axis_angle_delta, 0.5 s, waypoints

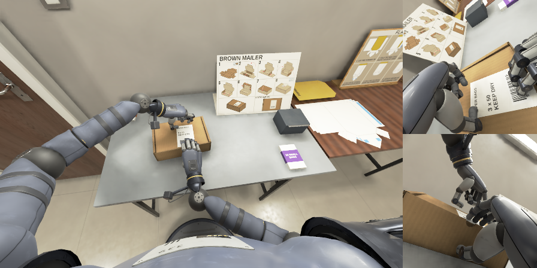R 459 31 56, 80 18 -57, 59 -5 81, 53, tips 15 13 124, 21 80 125, 4 82 125, -13 82 122, -27 83 109. L 571 28 87, 5 -16 -99, -28 95 -17, 26, tips 16 -18 107, 16 -76 107, 6 -43 75, -10 -40 66, -22 -40 60. Base. Head -6 54. Camera 122 -8 628, 59 -6 -81, -11 -99 0

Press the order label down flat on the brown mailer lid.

right position: -0.6 -0.5 1.3; rotation: -1.00 -0.01 0.03 4.5; gripper: 8.3; thumb: 0.0 -1.9 0.0; index: 0.0 1.8 0.0; middle: 0.0 1.5 0.0; ring: 0.1 2.0 -0.1; little: 0.0 1.6 -0.4
left position: 0.0 0.7 1.9; gripper: 4.6; thumb: -0.1 1.6 1.6; index: -0.1 -1.8 1.8; middle: 0.0 0.0 0.0; ring: 0.0 0.0 0.0; little: 0.0 0.0 0.0
base: 0.0 0.0 0.0
head: 0.2 0.0
